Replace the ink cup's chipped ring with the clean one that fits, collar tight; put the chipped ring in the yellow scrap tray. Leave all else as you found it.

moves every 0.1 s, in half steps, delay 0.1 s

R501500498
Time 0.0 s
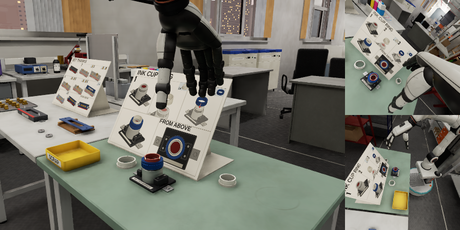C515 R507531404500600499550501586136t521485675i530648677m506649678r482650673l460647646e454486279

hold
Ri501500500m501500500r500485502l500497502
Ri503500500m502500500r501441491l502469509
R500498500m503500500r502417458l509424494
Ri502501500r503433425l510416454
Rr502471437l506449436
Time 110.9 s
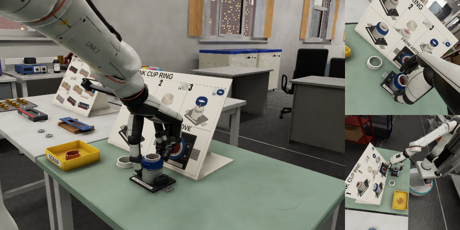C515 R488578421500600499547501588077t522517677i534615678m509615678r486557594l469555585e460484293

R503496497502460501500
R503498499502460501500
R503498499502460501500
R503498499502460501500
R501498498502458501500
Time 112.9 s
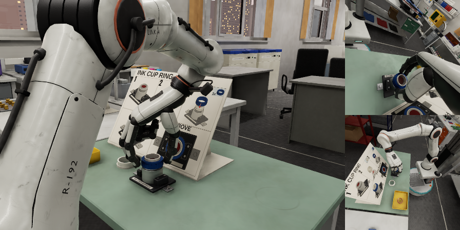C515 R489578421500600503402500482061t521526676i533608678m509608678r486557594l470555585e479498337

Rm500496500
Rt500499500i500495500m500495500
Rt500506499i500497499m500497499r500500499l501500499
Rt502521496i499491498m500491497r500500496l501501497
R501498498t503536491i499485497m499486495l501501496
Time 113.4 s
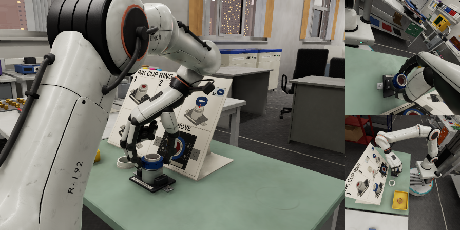C515 R489578421500600500402500481051t521530676i533602678m509602677r486557592l470556583e480499338

R501498498500508500500t504540489i498482496m499483495r500500496l501501496
R499498497500538500500t503539489i498480496m499482495r500500496l501501496
R499496497502572501500t503535490i498482496m500483495r500500496
R499498497503590499500t503532492i498485497m500486496r500501496l500501497
R499498497503598499500t503526494i498488498m500489497r500501496l500501497
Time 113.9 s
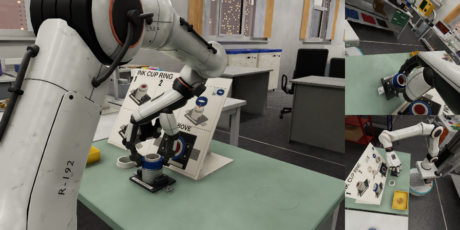C515 R489578421501600498404501527050t521530676i534601678m509601677r486557586l470557578e477493327

R499496497504596500500t502519496i499492498m500493498r500501496l500501497
R499496497506590500500t502515498i499494499m500495499r500501496l500501497
R499498497505584498500t502512498i499495499m500496499l500501497
R497496497505572498500t502512498i499496499m500497499r499502498
R497496497505562498500m500496499r499502498
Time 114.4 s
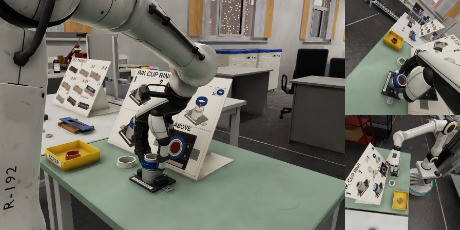C515 R489578421500600499453501588051t520529677i533602678m509601677r486559581l469559573e466486305

R499498497503558499500t503515498i499494499m500495499
R498498499503554499500t503521496i499491499m500492498r500502499
R496496499503546497500t504522495i499490498m500491497
R496496499503542497500t503522496i499491498m500491498
R498498499501542498500t504520496i499492498m500492498
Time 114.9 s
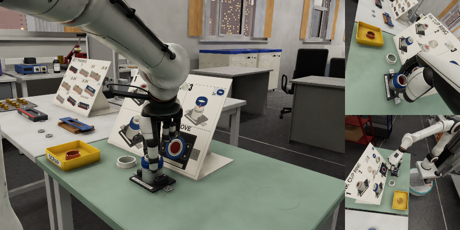C515 R489578421500600499503501600050t520530676i533602678m509601678r486561580l469559572e461485295

R498496499501542498500t504519497
R497496501501542498500t504518497
R496496500501542498500i499492499m500493498
R496496500501540498500t504517497
R497498501502540501500i499493499
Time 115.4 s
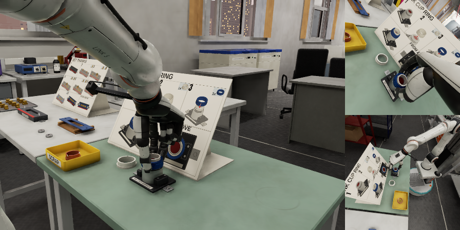C515 R489578421500600499538501593051t520530676i533602678m509602678r486561580l469559572e460485291

R497498501500542500500t505516497
R497498501501546498500t505515497m500494498
R497498501501554498500i499494499
R497496501500562500500t505515498
R497496503498570499500t505517497i499491498m500492498
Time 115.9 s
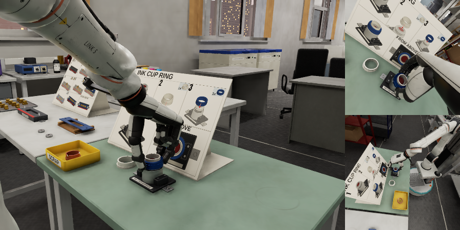C515 R489578420499600500577500564051t520530676i533602678m509602678r486561580l469559572e460485296

R497498503498582499500t505519497m500491498
R499498504498594499500t504518497
R499498504498600499500t504517497
R499498504498598499500t504516497i499492498m500492498
R499498504497600501500t504515497m500493498
